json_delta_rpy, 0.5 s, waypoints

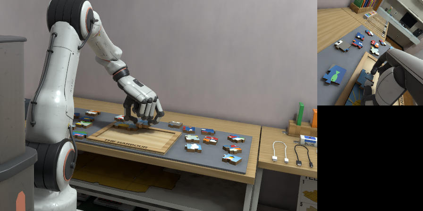R 622 -42 39, 3 -2 -100, -2 -100 2, 23, tips 24 36 155, 24 98 156, 9 64 89, -14 60 80, -31 59 73. Base. Camera -592 -445 434, 93 27 -24, 29 -95 8

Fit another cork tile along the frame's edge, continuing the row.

{"arm": {"position": {"x": -1.3, "y": -2.5, "z": -6.0}, "rotation": {"roll": 0.0, "pitch": 0.6, "yaw": 1.0}, "grip": 0.06, "thumb": {"thumb_x": 1.0, "thumb_y": 14.1, "thumb_z": -5.2}, "index": {"index_x": 1.9, "index_y": -13.0, "index_z": -5.2}, "middle": {"middle_x": 0.0, "middle_y": 0.0, "middle_z": -0.1}, "ring": {"ring_x": -0.6, "ring_y": -0.3, "ring_z": 0.4}, "little": {"little_x": 0.7, "little_y": -0.3, "little_z": 0.2}}, "base": {"forward": -0.2, "left": -0.4, "turn_left": 0.0}}
